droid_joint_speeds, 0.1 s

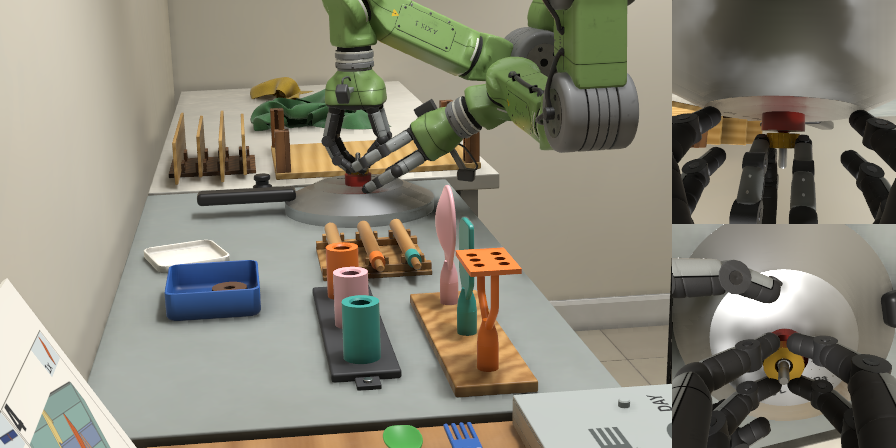R joints -25 -1 19 98 111 159 134, 416 -37 873, 0 0 -100, 100 3 0, 4, tips 19 -10 145, 18 10 144, -18 10 144, -18 -10 144. L joints -67 -23 7 110 102 81 138, 387 -34 867, 86 -7 -51, 8 100 0, 98, tips 19 58 146, 18 -57 147, -18 -57 147, -18 57 147. Torso joints 750. Base. Camera -9 1637 1236, 26 -93 -26, -97 -26 -4

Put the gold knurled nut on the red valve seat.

[0.00, 0.09, -0.19, 0.11, -0.04, 0.05, 0.73, 0.87, -0.004, -0.047, 0.014, 0.000, 0.052, 0.016, 0.000, 0.053, 0.016, 0.000, -0.061, 0.016, 0.00, 0.00, 0.00, 0.00, 0.00, 0.00, 0.00, 0.21, 0.000, 0.000, 0.000, 0.000, 0.000, 0.000, 0.000, 0.000, 0.000, 0.000, 0.000, 0.000, 0.000, 0.000, 0.000, 0.00]
